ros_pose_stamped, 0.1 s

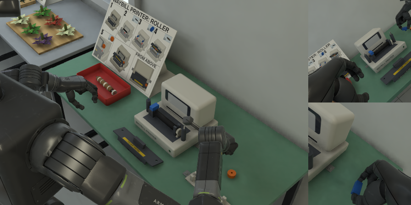R 506 -315 63, 2 14 -99, 99 -12 0, 15, tips 15 26 124, 15 68 125, 7 44 63, -10 42 56, -22 42 51. L 383 138 152, 25 -24 -94, -83 44 -34, 35, tips 15 -22 125, 23 -71 125, 6 -71 125, -10 -40 66, -22 -39 60. Base. Camera -303 -647 1052, 61 44 -66, 58 -81 -1
right_pose: {position: {x: 0.5060, y: -0.3146, z: 0.0632}, orientation: {x: -0.747, y: -0.661, z: -0.054, w: 0.047}}
right_gripper: {position: 0.0147}
right_thumb: {thumb_x: 0.0148, thumb_y: 0.0262, thumb_z: 0.1243}
right_index: {index_x: 0.0150, index_y: 0.0676, index_z: 0.1253}
right_middle: {middle_x: 0.0066, middle_y: 0.0442, middle_z: 0.0630}
right_ring: {ring_x: -0.0100, ring_y: 0.0424, ring_z: 0.0563}
right_little: {little_x: -0.0219, little_y: 0.0421, little_z: 0.0513}
left_pose: {position: {x: 0.3832, y: 0.1378, z: 0.1522}, orientation: {x: -0.501, y: 0.847, z: -0.171, w: 0.049}}
left_gripper: {position: 0.0346}
left_thumb: {thumb_x: 0.0153, thumb_y: -0.0216, thumb_z: 0.1247}
left_index: {index_x: 0.0233, index_y: -0.0714, index_z: 0.1254}
left_middle: {middle_x: 0.0064, middle_y: -0.0711, middle_z: 0.1252}
left_ring: {ring_x: -0.0100, ring_y: -0.0402, ring_z: 0.0657}
left_little: {little_x: -0.0217, little_y: -0.0389, little_z: 0.0597}
base: {forward: 0.0000, left: 0.0000, turn_left: 0.000}

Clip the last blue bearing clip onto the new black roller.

right_pose: {position: {x: 0.5025, y: -0.2827, z: 0.1018}, orientation: {x: -0.747, y: -0.661, z: -0.054, w: 0.048}}
right_gripper: {position: 0.0004}
right_thumb: {thumb_x: 0.0163, thumb_y: 0.0429, thumb_z: 0.1192}
right_index: {index_x: 0.0175, index_y: 0.0502, index_z: 0.1204}
right_middle: {middle_x: 0.0066, middle_y: 0.0443, middle_z: 0.0630}
right_ring: {ring_x: -0.0105, ring_y: 0.0418, ring_z: 0.0569}
right_little: {little_x: -0.0215, little_y: 0.0421, little_z: 0.0512}
left_pose: {position: {x: 0.3832, y: 0.1381, z: 0.1522}, orientation: {x: -0.501, y: 0.847, z: -0.172, w: 0.049}}
left_gripper: {position: 0.0344}
left_thumb: {thumb_x: 0.0152, thumb_y: -0.0218, thumb_z: 0.1247}
left_index: {index_x: 0.0233, index_y: -0.0722, index_z: 0.1254}
left_middle: {middle_x: 0.0064, middle_y: -0.0710, middle_z: 0.1252}
left_ring: {ring_x: -0.0100, ring_y: -0.0406, ring_z: 0.0653}
left_little: {little_x: -0.0214, little_y: -0.0388, little_z: 0.0598}
